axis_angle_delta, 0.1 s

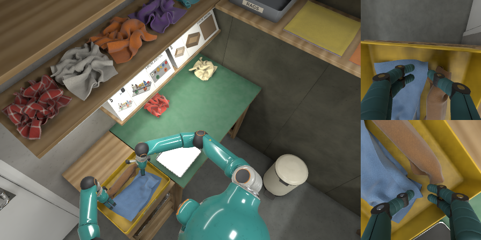R 527 -65 46, 7 12 -99, 80 -59 -2, 26, tips 0 -22 145, 12 21 147, -12 21 147. L 530 181 48, -24 -1 -97, 97 1 -24, 26, tips 0 22 146, 12 -21 146, -12 -21 146. Base. Camera 63 197 1422, 31 -41 -86, -78 -62 1

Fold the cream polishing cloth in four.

right position: 0.2 0.0 1.5; rotation: 0.08 -0.11 -0.99 5.5; gripper: 3.0; thumb: 0.0 -0.2 0.0; index: 0.0 0.2 0.0; middle: 0.0 0.1 0.0
left position: 0.1 0.1 1.4; rotation: 0.04 -1.00 0.00 3.7; gripper: 3.0; thumb: 0.0 0.2 0.0; index: 0.0 -0.3 0.0; middle: 0.0 -0.2 0.0
base: 0.0 0.0 0.0
